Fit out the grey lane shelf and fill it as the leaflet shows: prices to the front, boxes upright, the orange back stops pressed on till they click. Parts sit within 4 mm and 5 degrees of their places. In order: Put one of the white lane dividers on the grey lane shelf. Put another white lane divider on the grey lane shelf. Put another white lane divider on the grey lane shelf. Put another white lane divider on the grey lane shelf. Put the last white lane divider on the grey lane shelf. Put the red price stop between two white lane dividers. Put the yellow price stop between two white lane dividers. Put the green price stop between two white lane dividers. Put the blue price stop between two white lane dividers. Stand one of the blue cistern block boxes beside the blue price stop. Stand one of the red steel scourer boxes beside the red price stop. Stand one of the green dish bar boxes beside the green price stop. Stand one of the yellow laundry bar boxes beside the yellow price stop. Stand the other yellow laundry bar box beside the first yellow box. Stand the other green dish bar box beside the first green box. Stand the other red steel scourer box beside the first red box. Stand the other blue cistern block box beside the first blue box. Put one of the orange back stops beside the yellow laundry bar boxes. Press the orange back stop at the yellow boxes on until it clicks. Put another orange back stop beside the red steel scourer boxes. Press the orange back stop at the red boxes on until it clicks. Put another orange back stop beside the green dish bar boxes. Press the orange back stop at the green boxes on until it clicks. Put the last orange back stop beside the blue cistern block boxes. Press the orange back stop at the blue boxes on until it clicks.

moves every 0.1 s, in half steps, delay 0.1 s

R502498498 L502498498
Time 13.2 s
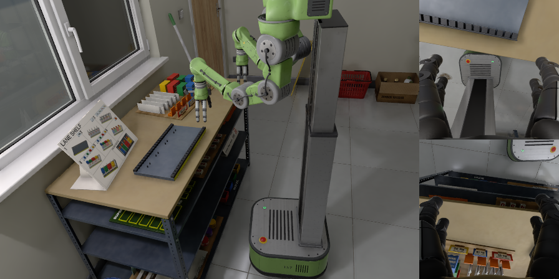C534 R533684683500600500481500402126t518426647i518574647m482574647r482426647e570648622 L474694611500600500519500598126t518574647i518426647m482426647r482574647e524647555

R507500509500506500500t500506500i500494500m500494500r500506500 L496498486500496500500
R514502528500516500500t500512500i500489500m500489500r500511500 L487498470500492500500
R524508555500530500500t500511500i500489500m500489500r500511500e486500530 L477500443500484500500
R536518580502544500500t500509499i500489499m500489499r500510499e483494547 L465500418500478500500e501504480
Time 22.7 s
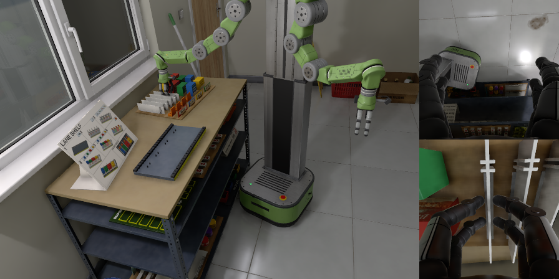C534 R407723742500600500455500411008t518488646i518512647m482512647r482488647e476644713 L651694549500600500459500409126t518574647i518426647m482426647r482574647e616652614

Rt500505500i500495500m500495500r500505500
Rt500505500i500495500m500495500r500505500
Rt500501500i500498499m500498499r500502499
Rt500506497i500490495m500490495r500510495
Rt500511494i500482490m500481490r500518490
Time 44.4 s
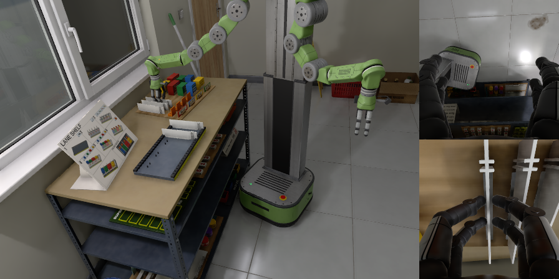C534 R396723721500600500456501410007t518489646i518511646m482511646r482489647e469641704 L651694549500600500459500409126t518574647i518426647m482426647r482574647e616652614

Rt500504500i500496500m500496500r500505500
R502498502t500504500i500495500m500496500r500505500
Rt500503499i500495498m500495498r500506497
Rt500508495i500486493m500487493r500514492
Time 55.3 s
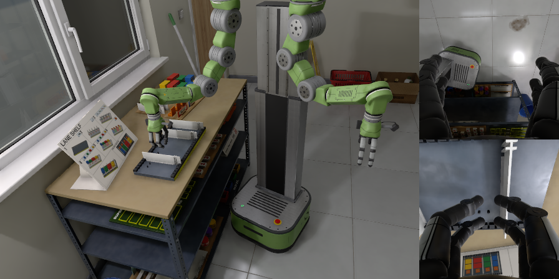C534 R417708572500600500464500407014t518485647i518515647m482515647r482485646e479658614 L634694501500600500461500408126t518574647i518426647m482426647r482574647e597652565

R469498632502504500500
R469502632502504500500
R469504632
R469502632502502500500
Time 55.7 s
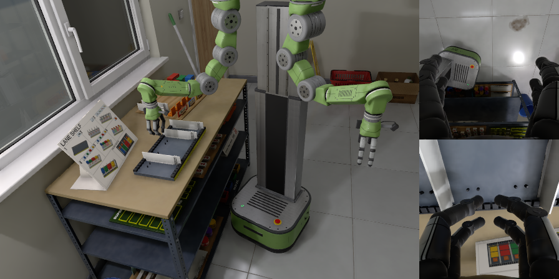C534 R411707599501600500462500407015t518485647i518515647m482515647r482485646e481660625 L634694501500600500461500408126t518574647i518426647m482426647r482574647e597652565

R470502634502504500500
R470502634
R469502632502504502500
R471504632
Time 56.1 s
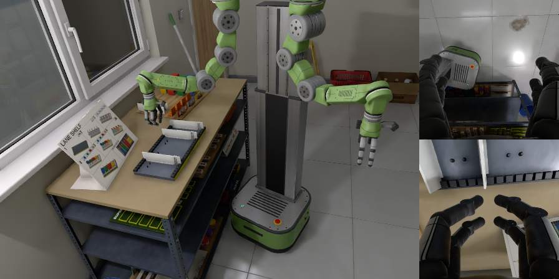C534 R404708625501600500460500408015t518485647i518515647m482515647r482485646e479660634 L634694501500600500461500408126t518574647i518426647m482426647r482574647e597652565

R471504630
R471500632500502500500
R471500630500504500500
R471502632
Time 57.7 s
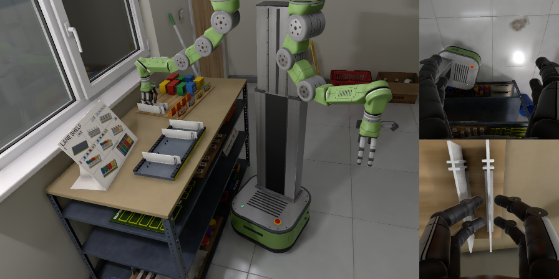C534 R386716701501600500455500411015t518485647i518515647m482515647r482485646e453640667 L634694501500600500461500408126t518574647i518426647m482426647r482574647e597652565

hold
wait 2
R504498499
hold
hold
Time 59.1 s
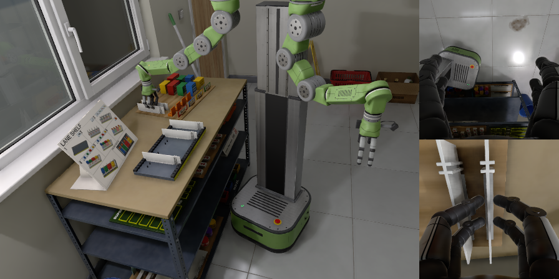C534 R386723700501600500455500411009t518487647i518513647m482512647r482487647e452639668 L634694501500600500461500408126t518574647i518426647m482426647r482574647e597652565

Rt500506500i500494500m500494500r500506500
Rt500501500i500494500m500497500r500506500
Rt500504498i500494497m500494497r500505497
Rt500510494i500486492m500485492r500513492
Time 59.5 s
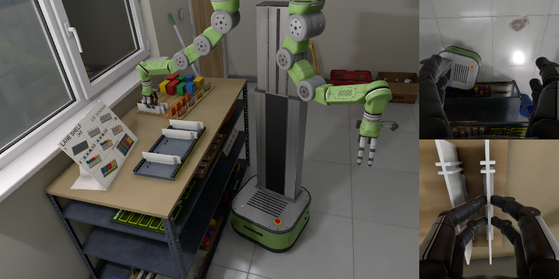C534 R386723700500600500455500411001t518492648i518509648m482509648r482491648e453639668 L634694501500600500461500408126t518574647i518426647m482426647r482574647e597652565

Rt500516491i500478487m500478487r500521487
Rt500517491i500477487m500477487r500523487
Rr500522489
hold
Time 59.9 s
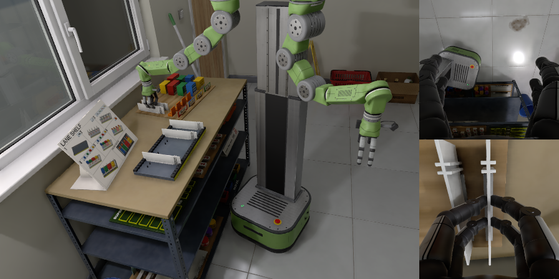C534 R386723700500600500455500411000t518493646i518507646m482507646r482492646e453639668 L634694501500600500461500408126t518574647i518426647m482426647r482574647e597652565

R502494500
R502480500
R502458500
R504432489
R508412471500498500500
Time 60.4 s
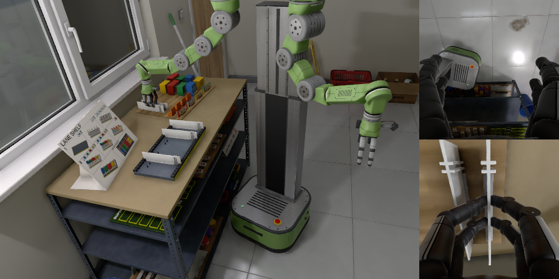C534 R386719700500600500455500411000t518493646i518507646m482507646r482493646e454640667 L634694501500600500461500408126t518574647i518426647m482426647r482574647e597652565

R514422433
R519446398500498498500
R524472375500496498500
R523486369
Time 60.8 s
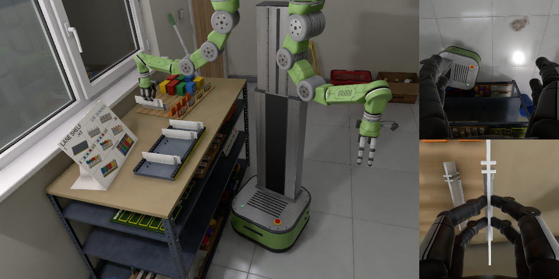C534 R388704688499600500456500410000t518493646i518507646m482507646r482493646e460647659 L634694501500600500461500408126t518574647i518426647m482426647r482574647e597652565

R524498367498496498500
R523500367
R523500369498496498500
R525500369
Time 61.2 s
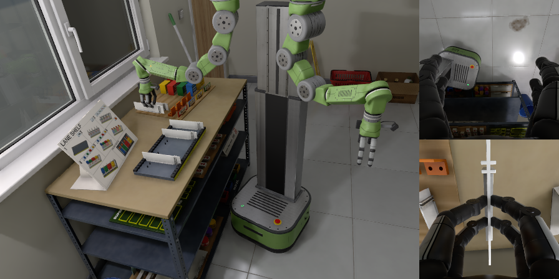C534 R393703661499600500458500409000t518493646i518507646m482507646r482493646e468653647 L634694501500600500461500408126t518574647i518426647m482426647r482574647e597652565

R525500369498496498500
R525500369
R523500369498496498500
R523500369
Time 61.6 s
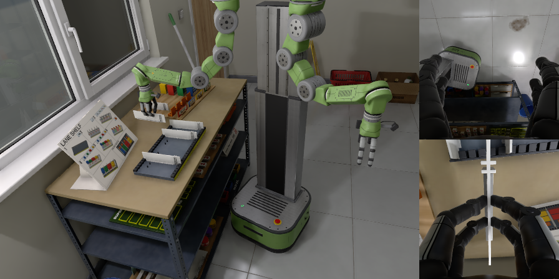C534 R398703634500600500460500408000t518493646i518507646m482507646r482493646e473657637 L634694501500600500461500408126t518574647i518426647m482426647r482574647e597652565

R523500371498496500500
R523498371
R523498371498496500500
R523498371
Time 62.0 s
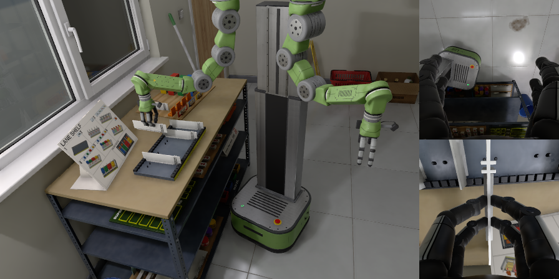C534 R402703607500600500462500407000t518493646i518507646m482507646r482493646e475657628 L634694501500600500461500408126t518574647i518426647m482426647r482574647e597652565

R523498373496496501500
R523496371
R523498371498496500500
R523498371
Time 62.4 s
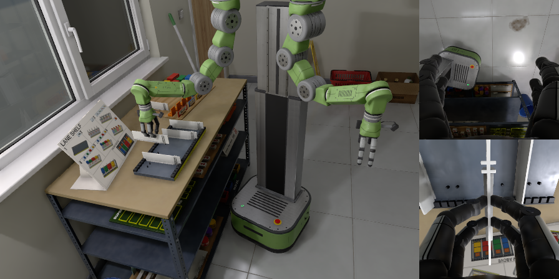C534 R407703580500600499464499407000t518493646i518507646m482507646r482493646e473655617 L634694501500600500461500408126t518574647i518426647m482426647r482574647e597652565

R521502373498496500500
R522510375
R520528390496498501500
R515544413496498501500
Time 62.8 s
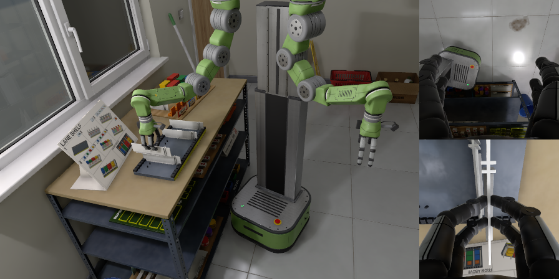C534 R412704553500600500467500406000t518493646i518507646m482507646r482493646e470649603 L634694501500600500461500408126t518574647i518426647m482426647r482574647e597652565

R508548448
R503542479
R502526498
hold
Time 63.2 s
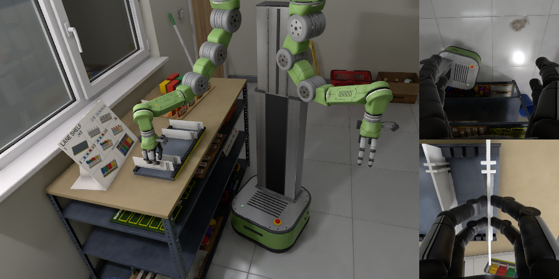C534 R414714540500600499467500405000t518493646i518507646m482507646r482493646e469645595 L634695500500600500461500408126t518574647i518426647m482426647r482574647e597652565

hold
hold
hold
hold
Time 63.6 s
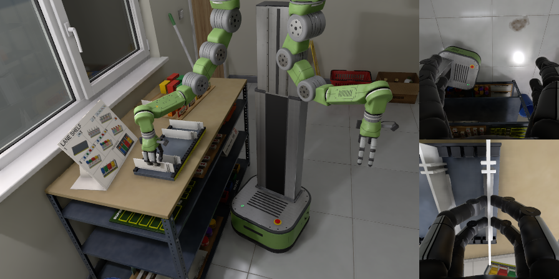C534 R414715540500600498467499405000t518493646i518507646m482507646r482493646e469645595 L634694501500600500461500408126t518574647i518426647m482426647r482574647e597652565

R498498502
R499498504
hold
hold
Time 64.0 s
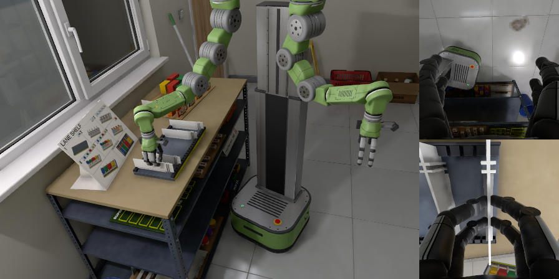C534 R414715540500600498467498405000t518493646i518507646m482507646r482493646e469645595 L634694501500600500461500408126t518574647i518426647m482426647r482574647e597652565

hold
R500498502
R500502502
R501508504
R501510504
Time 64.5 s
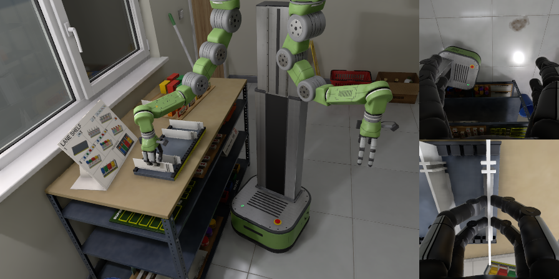C534 R414715540500600498467498405000t518493646i518507646m482507646r482493646e469645595 L634694501500600500461500408126t518574647i518426647m482426647r482574647e597652565

R501510504
R500510502
R500510502
R500508502
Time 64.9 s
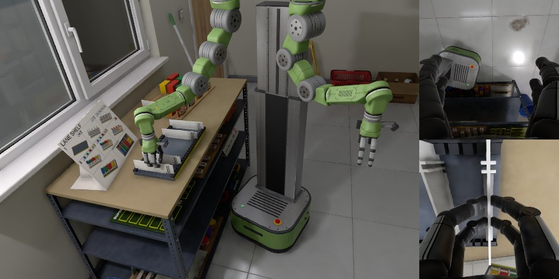C534 R414718540500600499467499405000t518493646i518507646m482507646r482492646e468645595 L634694501500600500461500408126t518574647i518426647m482426647r482574647e597652565

R500508502498500500500t500515493i500476487m500479489
R502508502
R503508504
R501506504
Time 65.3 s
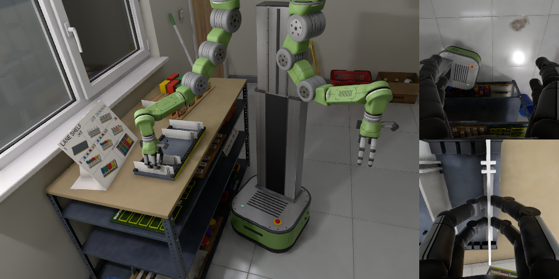C534 R414720540500600498467498405000t518493646i518507646m482507646r482493646e468645595 L634694501500600500461500408126t518574647i518426647m482426647r482574647e597652565

R500498502
hold
R500498502
hold
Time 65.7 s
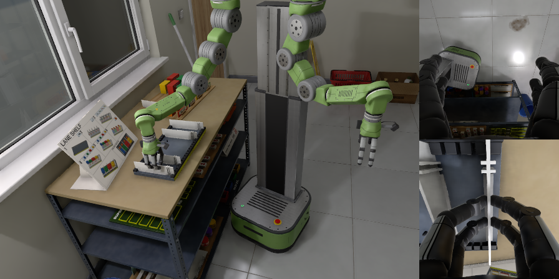C534 R414720540500600498467498405000t519493646i518507646m482507646r482493646e468645595 L635695501500600500461500408126t518574647i518426647m482426647r482574647e597652565

hold
hold
Rt500514493i500479488m500480490r500520490
Rt500506497i500490495m500491496r500509496
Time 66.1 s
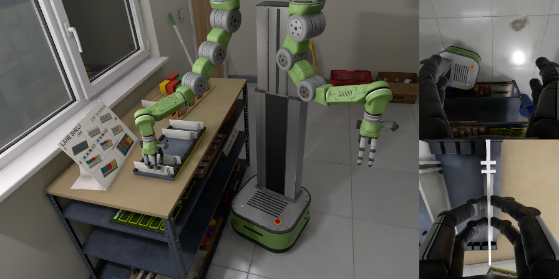C534 R414720540500600498467498405000t519493646i518507646m482507646r482493646e468645595 L634694501500600500461500408126t518574647i518426647m482426647r482574647e597652565

R500496502t500499500i500500501m500501500r500500501
Ri500501500r500499500
Rt500499500i500501500m500501500r500499500
Rt500498499i500502499m500501499r500498499
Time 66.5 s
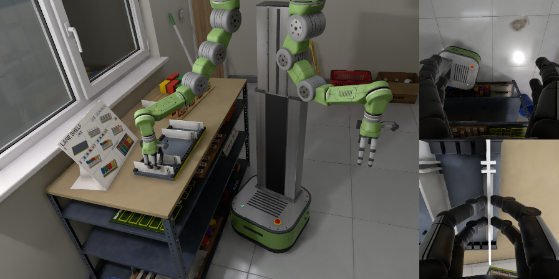C534 R414720540500600498467498405002t519491647i518509648m482509647r482491647e468645595 L634694501500600500461500408126t518574647i518426647m482426647r482574647e597652565

Rt500496499i500503499m500503499r500496499
Rt500495500i500505500m500505500r500495500
R503498504i500504500r500496500
hold
